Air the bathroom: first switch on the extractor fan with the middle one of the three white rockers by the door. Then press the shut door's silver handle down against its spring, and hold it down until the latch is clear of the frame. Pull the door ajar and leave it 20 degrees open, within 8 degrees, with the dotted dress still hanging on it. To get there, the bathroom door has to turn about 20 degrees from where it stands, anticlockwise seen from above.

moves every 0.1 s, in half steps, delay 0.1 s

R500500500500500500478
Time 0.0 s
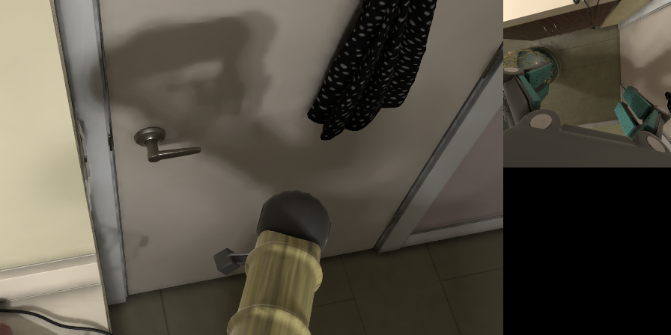C559 R533753345500600500525500597112e509657233

R493504508502498502500
R484510521506496506460
R471518540511492513500
R462526557517490517468
R453532573518488521500e526482556
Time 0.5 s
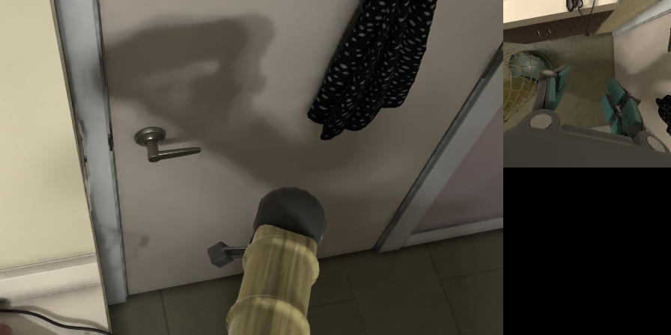C559 R527757353492599507520495598056e511655239

R444534582518486521466e531482570
R442536586518486521500
R442538586520488524467
R442536584520488524500
R442534584520486522500e545492592
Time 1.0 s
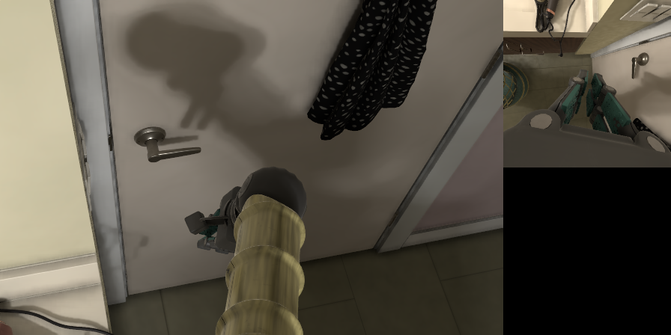C559 R511767376471593521510481598000e519653260

R440536586520486522500e553496598
R440536586520488524500
R440536584520488524500
R438534584520488524500
R436534582520486524500
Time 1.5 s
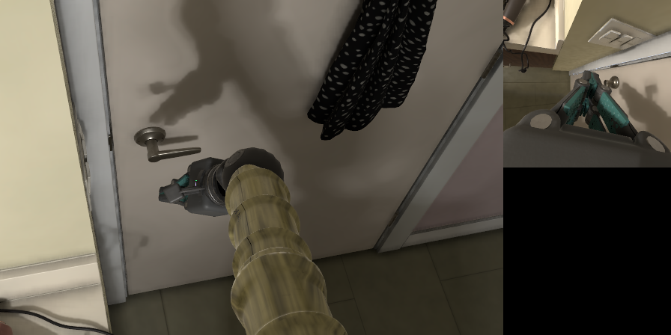C559 R496777397453583530504468595000e529654282

R436534580520486522500e556534608
R436532576520488522500
R439528570520488524500
R442524558518488521500
R446522548517490519500
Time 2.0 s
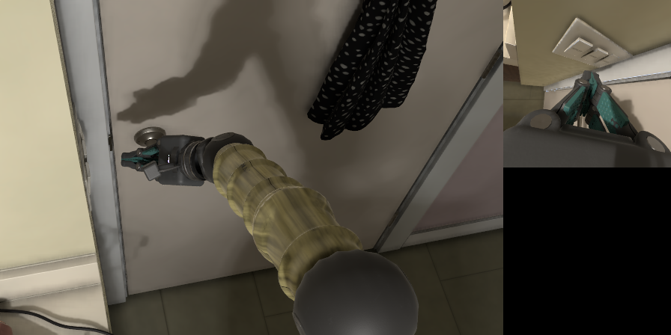C559 R478787419433564536500451587000e541668313

R449518534515492515500
R452514523511494513500
R457508511507494509500
R464504503506496506500
R470504500
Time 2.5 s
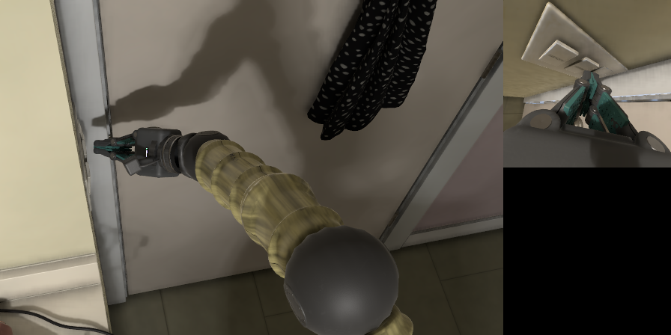C559 R466791425425554537500444583000e540677321

R476504500
R480502501
R484502499
R486500499
R488500499
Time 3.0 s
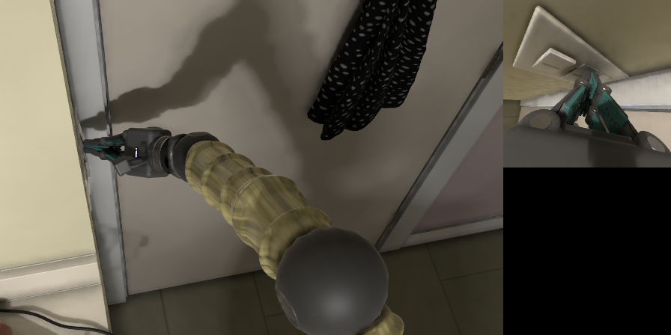C559 R463792426424554537501444583000e538679321

R496498496
R513494493
R519492493
R516492497
hold
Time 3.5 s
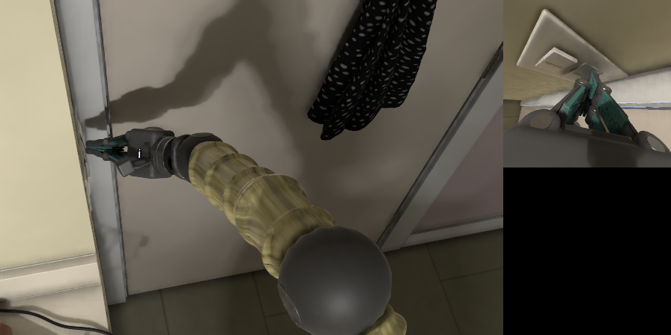C559 R465791425424554537501443582000e539677321

R502500500
R504500500
hold
R500496496
R496498496
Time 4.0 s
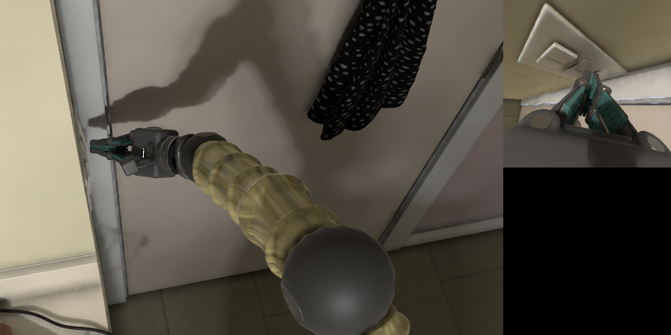C559 R466791425424554537501444583000e540677321

hold
hold
hold
hold
R500498498
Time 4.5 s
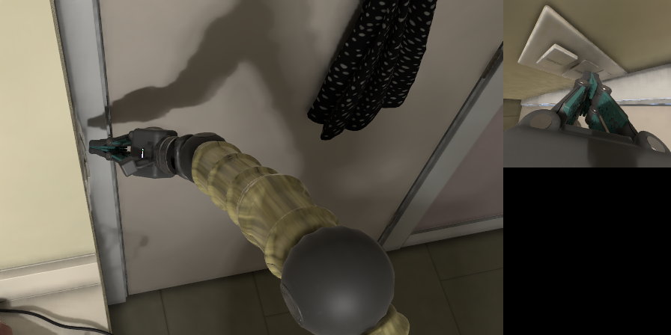C559 R466791425424554537501444583000e540677321

hold
hold
hold
hold
hold
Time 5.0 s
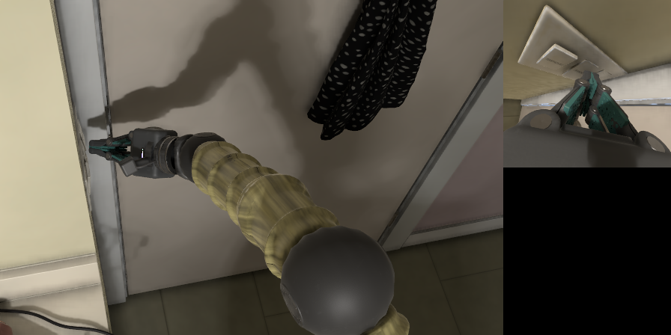C559 R465791425424554537501444583000e540677321

hold
hold
hold
hold
hold
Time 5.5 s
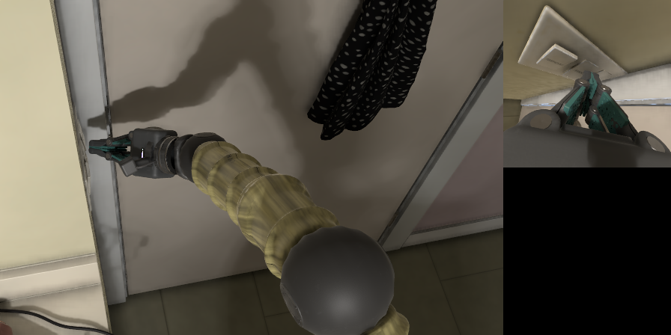C559 R465791425424554537501444583000e540677321

hold
hold
hold
hold
hold
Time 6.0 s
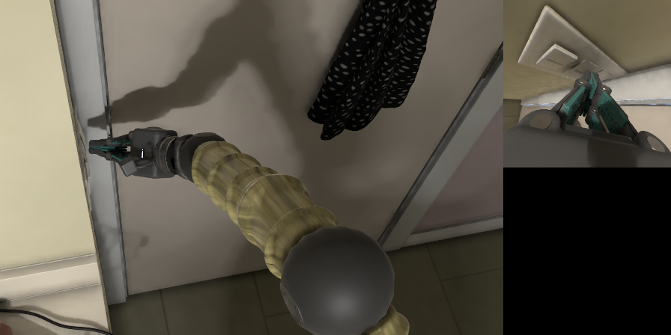C559 R465791425424554537501444583000e540677321

hold
hold
hold
hold
hold
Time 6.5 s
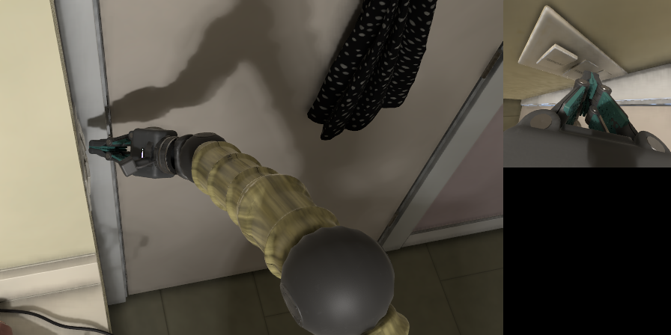C559 R465791425424554537501444583000e540677321

hold
hold
hold
hold
hold
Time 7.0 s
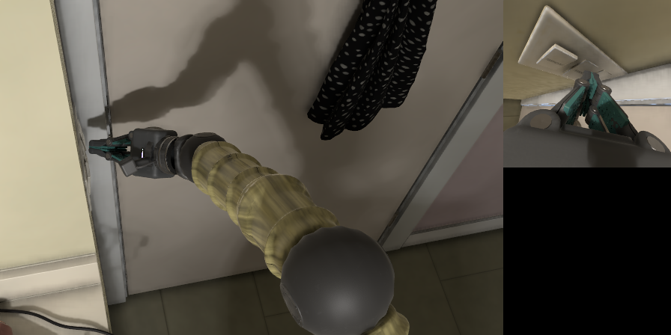C559 R465791425424554537501444583000e540677321

hold
hold
hold
hold
hold
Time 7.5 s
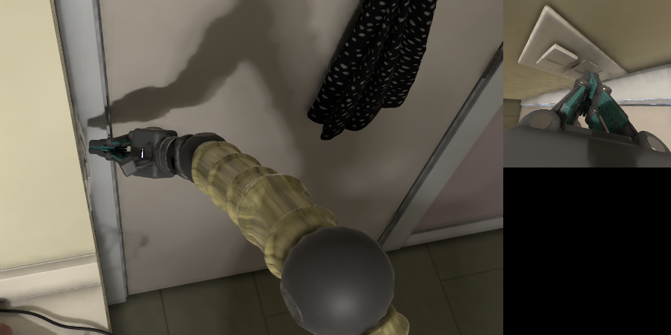C559 R465791425424554537501444583000e540677321

hold
hold
hold
hold
hold
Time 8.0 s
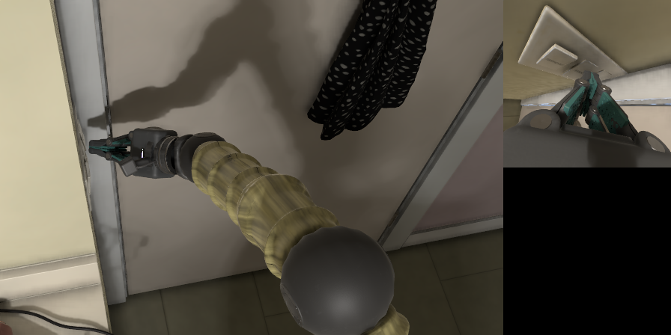C559 R465791425424554537501444583000e540677321

hold
R522498502e516494505
R546500503502502496500e522488504
R568504503509508491500
R576510502513512483517
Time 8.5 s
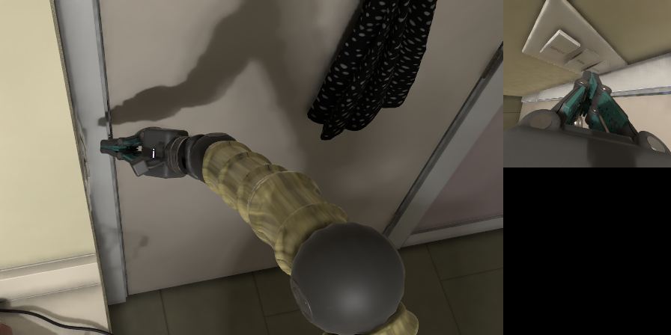C559 R472791426426555539501442582000e542676322

R585522496518514479500
R587530494520516475531
R586544496520518473500
R578558502520518475518
R563574517520518475500
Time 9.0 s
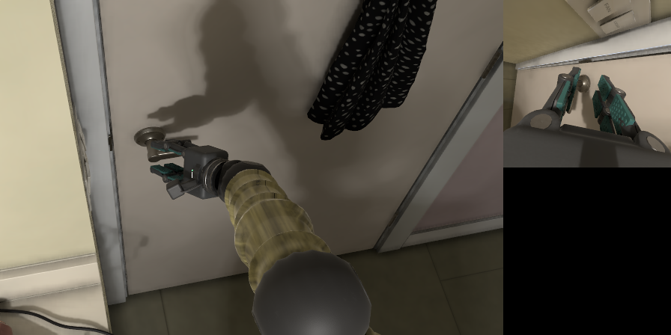C559 R495800425445560558498430571037e532674313

R546582531520518475509
R525580542520518473500
R508570549520518473500
R496556552518518477500
R492548552515516481495
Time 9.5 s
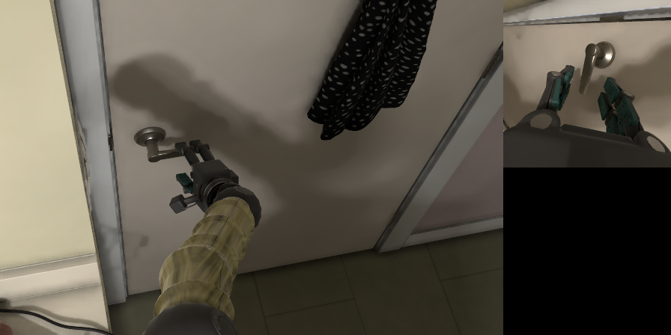C559 R504820436469558575491420559054e503701307

R491536545513510485500
R487528537509506491488
R490518525504504494500
R495510516
R497504508502500500500
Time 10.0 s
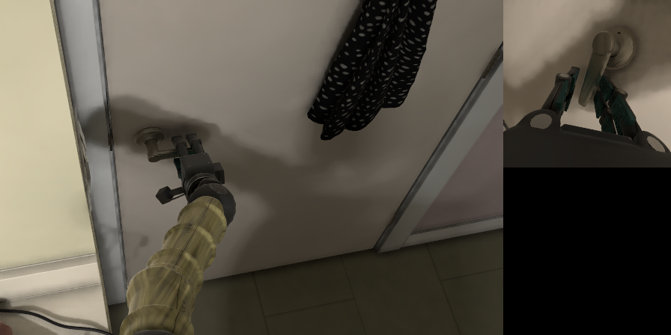C559 R502828447481555581487417554038e493722306

hold
hold
R500496498500500500462
R500498498
hold
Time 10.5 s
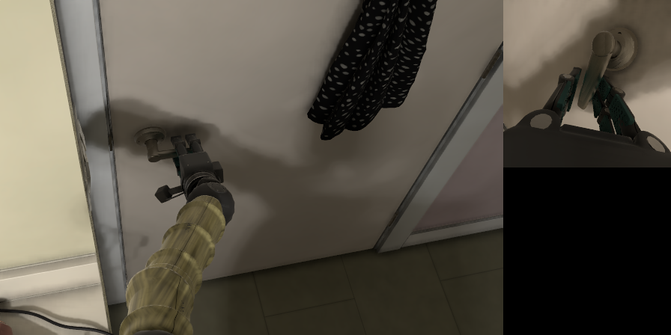C559 R502828448480555581487416553022e493724307

hold
hold
hold
hold
hold
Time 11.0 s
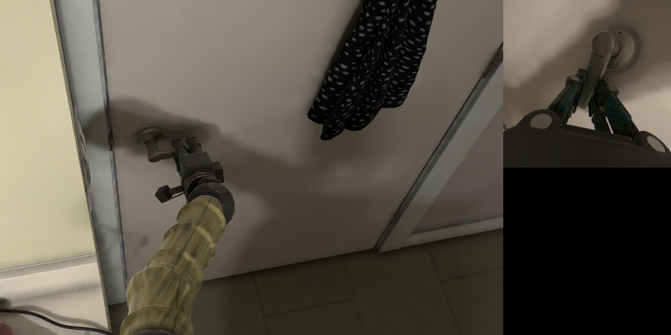C559 R502828448480555581487416553016e493724307

hold
hold
hold
hold
hold
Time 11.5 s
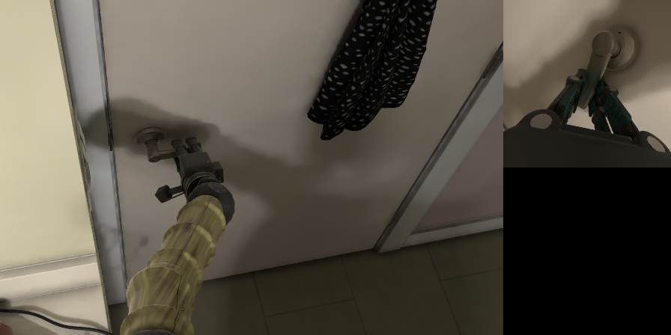C559 R502828448480555581487416553016e493724307

hold
hold
hold
hold
hold
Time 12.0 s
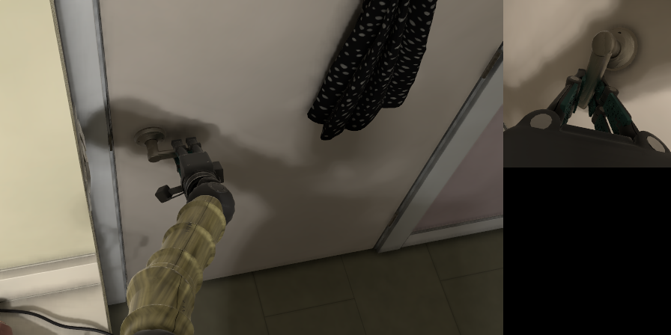C559 R502828448480555581487416553016e493724307

hold
hold
hold
hold
hold
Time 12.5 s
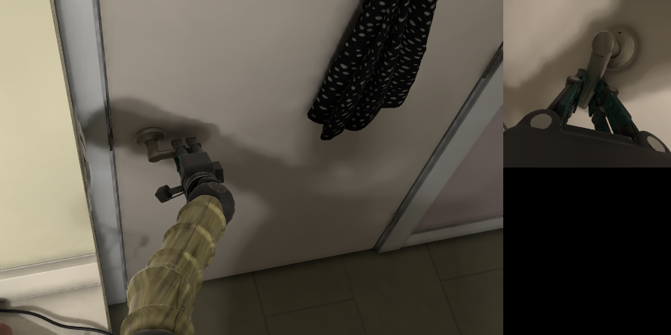C559 R502828448480555581487416553016e493724307

hold
R498504498499500508500
R498510498497500518500
R498518498494500528500
R498524500492500533500
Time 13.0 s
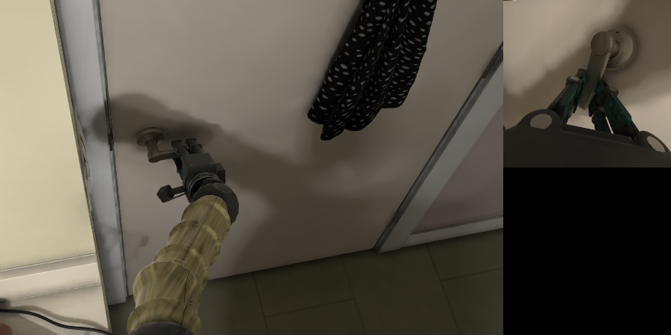C559 R502830447474554580497417555016e497721311

R494528500491502537500
R492528499491502537500
R490528499489500537500
R488528499489500535500
R488528499492500533500
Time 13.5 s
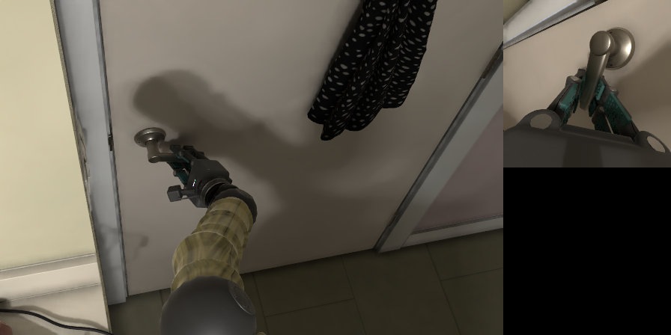C559 R500835447457548576523424561016e509718322

R486526499492502531500
R486522499492502524500
R488520497493500518500
R493516491495500512500
R497514484498498506500
